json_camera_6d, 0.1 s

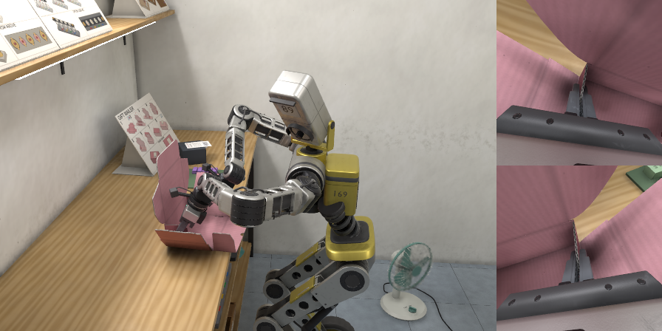R -180 146 1830, -63 57 53, 32 -43 85, 4. L -229 221 1634, -52 78 34, 6 -36 93, 2. Base. Camera 863, 0 -93 -37
{"right": {"position": [-0.180, 0.146, 1.830], "rotation": [-0.703, -0.705, -0.089, 0.320, -0.426, 0.846], "gripper": 0.004}, "left": {"position": [-0.229, 0.221, 1.634], "rotation": [-0.850, -0.508, -0.139, 0.064, -0.360, 0.931], "gripper": 0.002}, "base": [0.000, 0.000, 0.000]}

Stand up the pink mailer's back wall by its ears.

{"right": {"position": [-0.180, 0.152, 1.833], "rotation": [-0.731, -0.676, -0.090, 0.315, -0.452, 0.834], "gripper": 0.000}, "left": {"position": [-0.230, 0.222, 1.634], "rotation": [-0.847, -0.513, -0.138, 0.065, -0.358, 0.932], "gripper": 0.000}, "base": [0.000, 0.000, 0.000]}
